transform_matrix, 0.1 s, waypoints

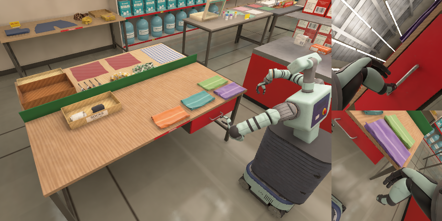R 444 -116 831, -34 0 -94, 94 0 -34, 30, tips 12 18 104, 18 61 105, 3 61 105. L 523 242 655, 93 -1 -36, -36 0 -93, 25, tips 13 -20 104, 18 -58 105, 3 -58 105. Base. Camera -214 1388 1814, 62 -45 -64, -59 -81 0
right matrix: -0.004 0.940 -0.341 0.444 1.000 0.003 -0.003 -0.116 -0.002 -0.341 -0.940 0.831; gripper: 0.030; thumb: 0.012 0.018 0.104; index: 0.018 0.061 0.105; middle: 0.003 0.061 0.105
left matrix: -0.008 -0.361 0.932 0.523 -1.000 0.003 -0.007 0.242 0.000 -0.932 -0.361 0.655; gripper: 0.025; thumb: 0.013 -0.020 0.104; index: 0.018 -0.058 0.105; middle: 0.003 -0.058 0.105
base: 0.000 0.000 0.000

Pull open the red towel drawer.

right thumb: 0.013 0.018 0.104
left matrix: -0.008 -0.363 0.932 0.545 -1.000 0.003 -0.007 0.238 0.000 -0.932 -0.363 0.651; index: 0.018 -0.059 0.106
base: -0.001 0.000 0.000
